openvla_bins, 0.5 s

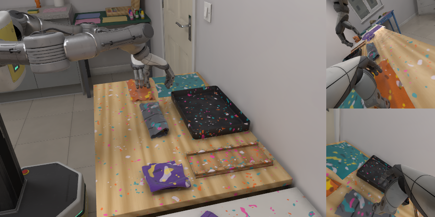R -23 -101 1158, -1 84 54, 98 -11 19, 59, tips 12 13 134, 25 89 136, 6 89 136, -11 89 131. L -128 -134 1426, 3 88 48, -26 -46 85, 79, tips 11 -4 134, 25 -98 135, 7 -98 135, -12 -99 131. Base. Camera 1427, -4 -87 -49

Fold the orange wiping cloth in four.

128 128 128 128 128 128 146 128 128 128 128 128 128 128 128 128 128 128 128 129 143 134 126 134 131 194 128 128 128 128 128 128 128 128 128 128 128 128 128 128 128
